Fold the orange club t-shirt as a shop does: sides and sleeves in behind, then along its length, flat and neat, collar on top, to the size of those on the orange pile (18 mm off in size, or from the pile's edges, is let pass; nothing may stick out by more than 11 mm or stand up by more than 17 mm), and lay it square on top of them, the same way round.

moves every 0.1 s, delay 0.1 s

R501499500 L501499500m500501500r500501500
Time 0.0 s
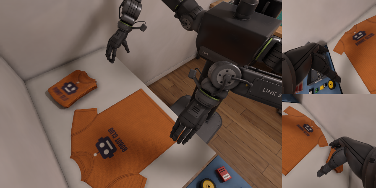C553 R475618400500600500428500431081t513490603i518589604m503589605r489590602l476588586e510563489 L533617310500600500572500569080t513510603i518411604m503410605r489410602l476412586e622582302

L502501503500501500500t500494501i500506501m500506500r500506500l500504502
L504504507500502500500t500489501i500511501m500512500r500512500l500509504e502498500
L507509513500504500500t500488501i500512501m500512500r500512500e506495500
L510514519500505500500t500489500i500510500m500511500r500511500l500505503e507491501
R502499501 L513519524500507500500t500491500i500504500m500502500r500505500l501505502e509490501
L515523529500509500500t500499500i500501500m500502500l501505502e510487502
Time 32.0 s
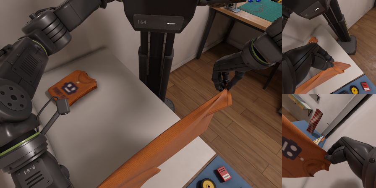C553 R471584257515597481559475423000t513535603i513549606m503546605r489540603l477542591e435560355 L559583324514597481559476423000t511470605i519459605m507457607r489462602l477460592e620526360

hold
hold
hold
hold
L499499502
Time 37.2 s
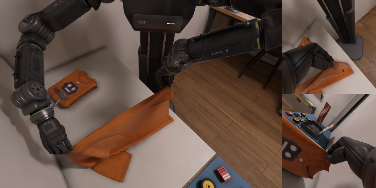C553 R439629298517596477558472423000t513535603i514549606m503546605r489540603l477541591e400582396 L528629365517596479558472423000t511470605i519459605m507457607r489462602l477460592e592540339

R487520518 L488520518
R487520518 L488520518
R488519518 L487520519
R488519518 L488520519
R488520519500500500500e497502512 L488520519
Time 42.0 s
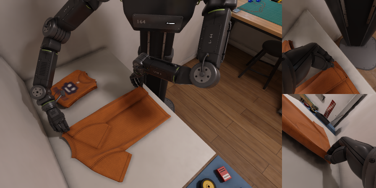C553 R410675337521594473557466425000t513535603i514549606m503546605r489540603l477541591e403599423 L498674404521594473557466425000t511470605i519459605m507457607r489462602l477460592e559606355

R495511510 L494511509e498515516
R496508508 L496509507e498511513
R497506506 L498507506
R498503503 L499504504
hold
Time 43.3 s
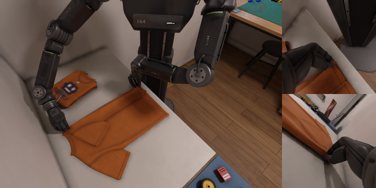C553 R407679341521594473557466425000t513535603i514549606m503546605r489540603l477541591e405602423 L496679408521594473557466425000t511470605i519459605m507457607r489462602l477460592e558612361

hold
Rt503520491i503484494m501493497r500501500l499502501 Lt504473488i497514493m497509495r500498500l499499500
Rt501507497i503492497m500500499r500506500l498507501 Lt503486494i499502498m497501497r500493500l499494500
Rt500492500i503504499m500507500r500514500l499513501 Lt502502499i499489500m497490499r499486501l499487500
R501499501t499487501i502508499m500510499r500512500l500514500 Lt502509500i500486501m499489500r500487500l499481500
Rt498486501i501509500m500510500r501506499 Lt502511500i499485500m500488499r501492500l500488500
Rt499491501m500505500r500505499l501505499 Li499491500m500493500r501493500
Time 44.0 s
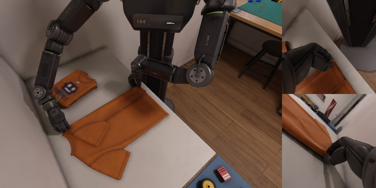C553 R407679341521594473557466425010t513530604i517551605m503552605r489552603l476553593e405602423 L496679408521594473557466425009t512471604i518450605m503449606r489450602l476448592e558612361

Rt500497500i500502500r500504500l501502499 Lt500503500i499497499m500497499l501498500
R501499501 Li500501500
Rl500501500 Lt500499500m500501500
Lt500499500
hold
hold
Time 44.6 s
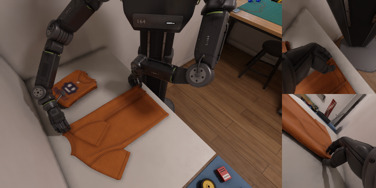C553 R407679341521594473557466425023t513522604i518557605m503557605r489557602l477559592e405602423 L496679408521594473557466425022t513478604i518443605m503444605r490443602l477441592e558612361

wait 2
R500496502 L500497502
R499492503 L499493503
R499486504 L499487504
R499481503 L499482503
R501476502502500501500 L501477501501500501500
R505473499503500502500 L502473499503500502500
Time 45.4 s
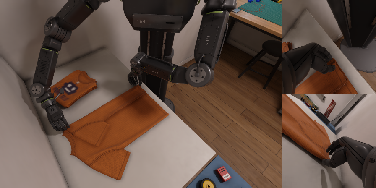C553 R407675341521594473556466425023t513522604i518557605m503557605r489557602l477559592e404600425 L495675408520594473557466425022t513478604i518443605m503444605r490443602l477441592e557611361

R510472497505500503500 L505473495505500504500
R514472494505500504500 L506473492506500504500
R517473493505500504500 L508475490506500504500
R518474492505500504500 L508476489505500504500
R517477492504500503500 L508478490504500503500
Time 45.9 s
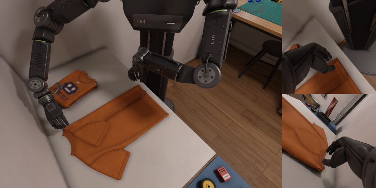C553 R411665339516596479558474423023t513522604i518557605m503557605r489557602l477559592e397589427 L497665406516597480558474423022t513478604i518443605m503444605r490443602l477441592e562607356

R516479493504500503500 L507480491503500503500
R513483494 L506484493503500502500
R510487496502500501500 L505488495
R507492498
L502496499
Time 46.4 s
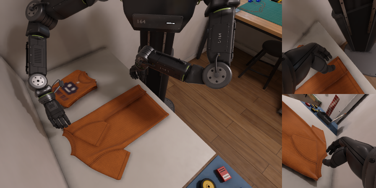C553 R416658337513598484559479422023t513522604i518557605m503557605r489557602l477559592e394582424 L499658403513598484559479422022t513478604i518443605m503444605r490443602l477441592e568603352

hold
hold
hold
R505498497500500501500t500497500i500504500m500503500r500504500l500504500 L504499498501500501500t500503500i500497500m500497500r500497500l500497500
R510497493t500493500i500507500m500507500r500508500l500508500 L506499494t500508500i500492500m500492500r500492500l500492500
R518496487501500501500i500507500m500507500 L510497489501500501500
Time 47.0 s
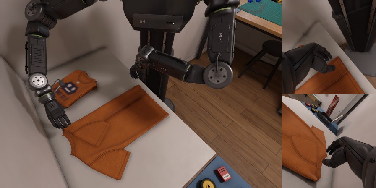C553 R416657336513598484559480422024t513521604i518558605m503558605r489558602l477560592e394582424 L499657402512598484559480422023t512478604i518443605m503443605r490442603l477440592e568603351

R524495481502500501500t500495500 L514497484501500501500
R530495476502500502500 L517495480502500502500
R535494472502500502500 L520495477503500502500
R538493470502500503500 L522495475503500502500
R539493470503500503500 L522495474503500502500
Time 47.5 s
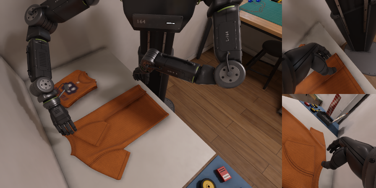C553 R425656329511598486559483421038t513514604i518565605m503565605r489565602l477567592e395584417 L504656396510599487559483421037t512486604i518436605m503436605r490435603l477433592e577599349

R540493470503500503500 L522495474503500502500
R540494470503500502500 L522495474503500503500
R540494470503500502500 L522496474503500503500
R540495470503500503500 L522496474503500503500
R540496470503500503500 L522497474503500502500
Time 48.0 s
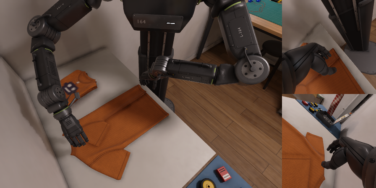C553 R440654316508599491560488421038t513514604i518565605m503565605r489565602l477567592e401590404 L512654385507599491560489421038t512486604i518436605m503436605r490435603l477433592e590592347

R540497470502500503500 L523498474503500502500
R541498470502500503500 L523499474503500502500
R541499471502500503500 L523500474503500502500
R541498471502500502500 L522500474502500502500
R540498472502500502500 L522500475502500502500
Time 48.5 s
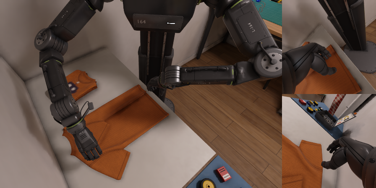C553 R456654304504600495560494420038t513514604i518565605m503565605r489565602l477567592e411595390 L521654374504600496560494420038t512486604i518436605m503436605r490435603l477433592e601587349

R538499475502500502500 L520500476502499502500
R534499478502500503500 L518500479503500502500
R528498482502500502500 L515500484
R521498487 L511499488502500501500
R513498493501500501500 L507499493e504495500
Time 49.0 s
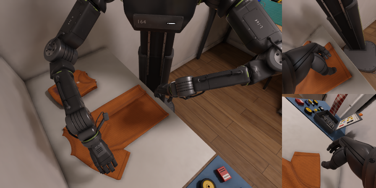C553 R470654293501600499560499420038t513514604i518565605m503565605r489565602l477567592e423597378 L528654365501600499560499420038t512486604i518436605m503436605r490435603l477433592e609584351

hold
L501500500
hold
hold
hold
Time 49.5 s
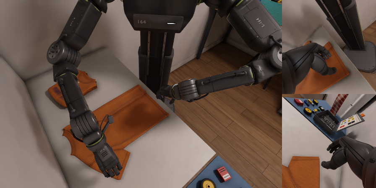C553 R473654291500600500560500420038t513514604i518565605m503565605r489565602l477567592e426597375 L530654363500600500560500420038t512486604i518436605m503436605r490435603l477433592e610583351

hold
R499500501
L499500501
hold
hold
L500499501
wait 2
R500501501 L500502501
R500508501e500506498 L500508501e499508500
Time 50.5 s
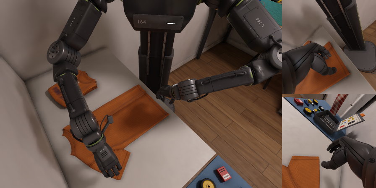C553 R473654291500600500560500420038t513514604i518565605m503565605r489565602l477567592e426597375 L530654363500600500560500420038t512486604i518436605m503436605r490435603l477433592e609583351

R500517501e500515498 L500517501e499517500
R500526501e501524498 L500526501e499526500
R500532501e503529499 L500533501e499531500
R500532501e503530499 L500532501e499531500
R500530501e502529499 L500530501e499530500
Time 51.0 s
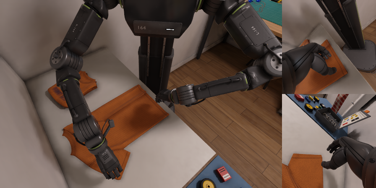C553 R473663291500600500560500420038t513514604i518565605m503565605r489565602l477567592e426603375 L530663363500600500560500420038t512486604i518436605m503436605r490435603l477433592e609589351

R500527501e501528499 L500527501e500528500
R500522501e499526499 L500523501e501526499
R500514501e499520499 L500515501e501519499
hold
hold
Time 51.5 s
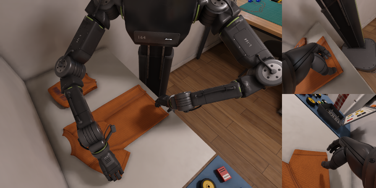C553 R473672291501600500560500420038t513514604i518565605m503565605r489565602l477567592e426614375 L530672363500600500560500420038t512486604i518436605m503436605r490435603l477433592e609600351

hold
hold
R501502501 L500502501
R500504500499500500500 L500504501
R500507500 L500507500
R500509500 L500510500500500501500
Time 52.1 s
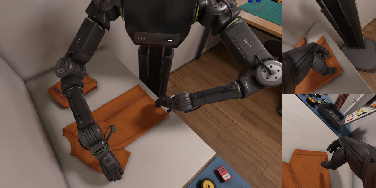C553 R473673291500600500560500420038t513514604i518565605m503565605r489565602l477567592e426615375 L530673363500600500560500420038t512486604i518436605m503436605r490435603l477433592e609602351

R500511499498500499500 L500512500
R500512499 L500513500501500501500
R500513499 L500513499
R500513499498501499500 L499512499
R500511500 L499510500
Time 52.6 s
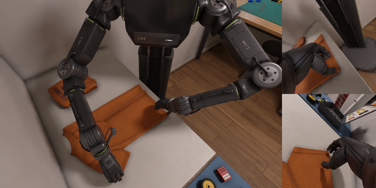C553 R473677290501600498560498420038t513514604i518565605m503565605r489565602l477567592e428617375 L530677362499600501560501420038t512486604i518436605m503436605r490435603l477433592e608604352

R500507500 L500507500500500501500
L500504500
hold
hold
L500500501
